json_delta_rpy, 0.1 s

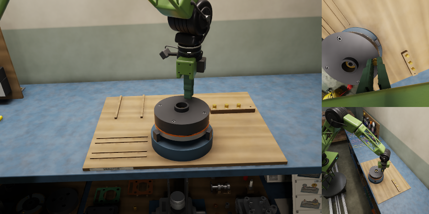R 875 -104 128, 0 0 -100, 97 25 0, 11. Base. Camera 218 -441 538, 71 48 -51, 54 -84 -4

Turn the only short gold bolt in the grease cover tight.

{"arm": {"rotation": {"roll": 0.0, "pitch": 0.0, "yaw": -8.8}, "grip": 0.08}}
